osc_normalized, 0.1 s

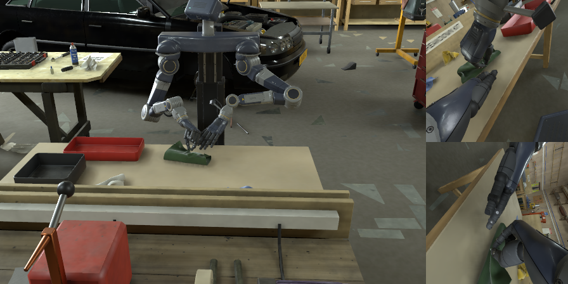R 427 -68 856, 53 -13 -84, 24 97 0, 0, tips 15 40 123, 16 54 124, 7 45 63, -11 43 56, -22 42 51. L 304 27 830, -10 -14 -98, -82 57 1, 28, tips 55 -104 75, 27 -143 97, 4 -150 106, -17 -145 97, -39 -123 85. Base. Camera 2239 151 1744, -90 -5 -43, -6 100 -1

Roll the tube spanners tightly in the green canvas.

[0.003, -0.004, -0.005, 0.000, 0.000, 0.000, 1.00, 0.000, 0.000, 0.000, 0.000, 0.000, 0.000, 0.000, 0.000, 0.000, 0.000, 0.000, 0.000, 0.000, 0.000, 0.000, -0.004, 0.001, 0.005, 0.000, 0.000, 0.000, 0.42, 0.000, 0.000, 0.000, 0.000, 0.000, 0.000, 0.000, 0.000, 0.000, 0.000, 0.000, 0.000, 0.000, 0.000, 0.000, 0.000, 0.000, 0.000]
